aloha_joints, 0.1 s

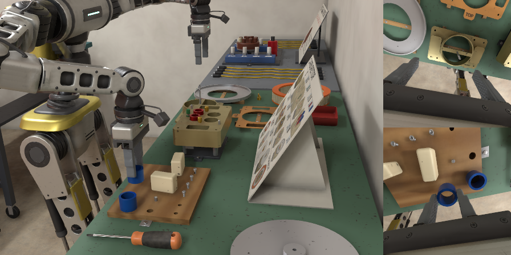R joints 68 76 -90 123 -107 75 -131, 329 -311 82, 0 0 -100, 1 -100 0, 38. L joints 109 77 -108 122 -86 88 -135, 354 322 213, 1 0 -100, 2 -100 0, 110. Torso joints 471. Base. Camera 694 -1163 529, -24 90 -36, 97 24 -4
[1.909, 1.344, -1.885, 2.125, -1.503, 1.542, -2.355, 1.00, 1.180, 1.332, -1.568, 2.151, -1.864, 1.310, -2.291, 0.35, 0.471, 0.000, 0.000, 0.000]

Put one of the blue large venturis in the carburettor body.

[1.910, 1.344, -1.884, 2.124, -1.502, 1.544, -2.356, 1.00, 1.278, 1.274, -1.537, 2.184, -1.785, 1.421, -2.224, 0.31, 0.470, 0.000, 0.000, 0.000]
